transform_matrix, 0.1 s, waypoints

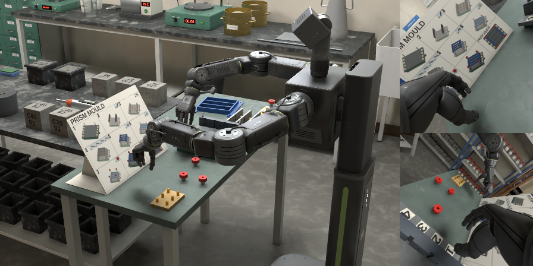R 544 91 933, 4 -1 -100, -1 100 -1, 34, tips 12 16 104, 20 62 105, 5 63 105, -8 33 55, -18 33 50. L 534 405 898, 0 0 -100, -97 26 0, 34, tips 13 -16 104, 20 -62 105, 6 -63 106, -9 -34 55, -18 -33 50. Base. Camera -488 1858 1815, 44 -80 -41, -88 -48 -1
right matrix: -0.999 -0.006 0.044 0.544 -0.006 1.000 -0.006 0.091 -0.044 -0.006 -0.999 0.933; gripper: 0.034; thumb: 0.012 0.016 0.104; index: 0.020 0.062 0.105; middle: 0.005 0.063 0.105; ring: -0.008 0.033 0.055; little: -0.018 0.033 0.050
left matrix: -0.258 -0.966 0.001 0.534 -0.966 0.258 -0.001 0.405 0.001 -0.001 -1.000 0.898; gripper: 0.034; thumb: 0.013 -0.016 0.104; index: 0.020 -0.062 0.105; middle: 0.006 -0.063 0.106; ring: -0.009 -0.034 0.055; little: -0.018 -0.033 0.050
base: 0.000 0.000 0.000

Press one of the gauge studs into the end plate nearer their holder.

right matrix: -0.999 -0.005 0.042 0.543 -0.005 1.000 -0.006 0.092 -0.042 -0.006 -0.999 0.933; gripper: 0.035; index: 0.021 0.062 0.105; middle: 0.006 0.063 0.106
left matrix: -0.265 -0.964 0.003 0.533 -0.964 0.265 0.002 0.406 -0.003 -0.002 -1.000 0.898; gripper: 0.035
base: -0.012 0.062 0.000
